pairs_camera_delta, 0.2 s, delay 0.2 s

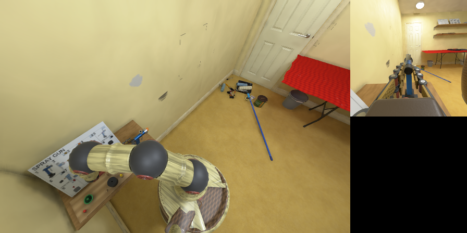R -307 184 870, 67 -59 45, 74 54 -40, 23. Base. Camera 958, 1 -60 -80

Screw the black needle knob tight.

position x=+0 y=+0 z=+0 rotation rx=+1.0 ry=-1.1 rz=+0.9 grip=-9 | base forward=+0 left=+0 turn_left=+0.0
